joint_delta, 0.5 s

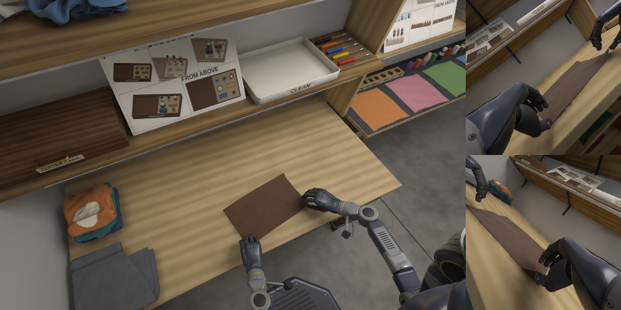R joints -8 -13 21 91 80 -46 -88, 450 -154 39, 46 31 -83, 69 46 56, 20, tips 15 29 124, 21 64 125, 4 64 125, -12 65 122, -28 67 109. L joints 23 -32 -9 101 81 -30 -97, 394 137 40, 53 -17 -83, -79 26 -56, 20, tips 15 -29 124, 21 -64 126, 4 -64 125, -12 -65 122, -28 -67 110. Torso joints 676. Base. Camera 198 300 1063, 50 -22 -84, -42 -91 -1

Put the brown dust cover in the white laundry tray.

R499471497580432504597499t500500500i500500500m500500500r500500500l500500500 L478481519571392476621499t501500500i500500500m500500500r499500500l500501500
